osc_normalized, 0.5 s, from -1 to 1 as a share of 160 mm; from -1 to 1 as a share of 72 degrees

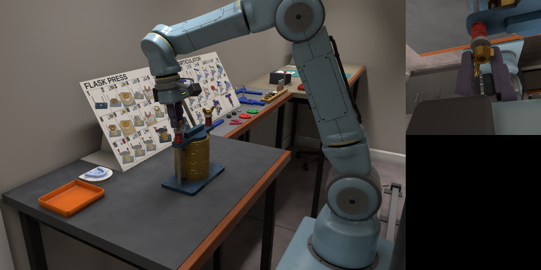R 492 94 201, -18 0 -98, 0 -100 0, 18. Camera 4 786 483, 47 -81 -35, -86 -51 0

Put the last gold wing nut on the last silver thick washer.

[0.002, 0.001, -0.012, 0.000, 0.000, 0.000, 0.99]
